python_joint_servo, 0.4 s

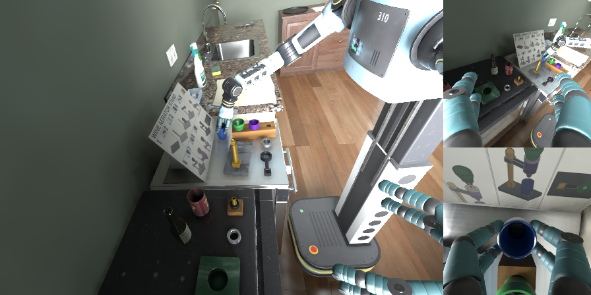R joints 36 35 -52 79 38 -65 125, 569 -234 64, 35 0 -94, 0 -100 0, 36, tips 19 -26 130, 19 26 131, -19 28 131, -19 -27 131. L joints -36 42 71 106 -57 93 -144, 323 466 400, 64 -68 -36, -69 -71 11, 112, tips 19 66 131, 19 -66 131, -19 -66 131, -19 66 131. Torso joints 870. Base. Camera 470 578 677, 11 -73 -67, -99 -1 -15
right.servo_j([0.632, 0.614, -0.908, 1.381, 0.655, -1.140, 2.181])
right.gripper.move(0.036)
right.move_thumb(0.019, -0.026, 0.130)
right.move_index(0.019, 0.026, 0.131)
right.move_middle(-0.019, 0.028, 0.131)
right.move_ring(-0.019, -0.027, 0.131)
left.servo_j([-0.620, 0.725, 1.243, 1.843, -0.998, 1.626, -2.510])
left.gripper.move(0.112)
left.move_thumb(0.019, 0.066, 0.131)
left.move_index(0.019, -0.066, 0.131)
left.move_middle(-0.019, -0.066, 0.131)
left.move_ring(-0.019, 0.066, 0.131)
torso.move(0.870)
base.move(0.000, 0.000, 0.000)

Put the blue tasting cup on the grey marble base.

right.servo_j([0.688, 0.694, -0.893, 1.556, 0.734, -1.274, 2.164])
right.gripper.move(0.021)
right.move_thumb(0.019, -0.011, 0.126)
right.move_index(0.019, 0.003, 0.123)
right.move_middle(-0.019, 0.003, 0.123)
right.move_ring(-0.019, -0.003, 0.122)
left.servo_j([-0.620, 0.725, 1.245, 1.843, -0.997, 1.627, -2.509])
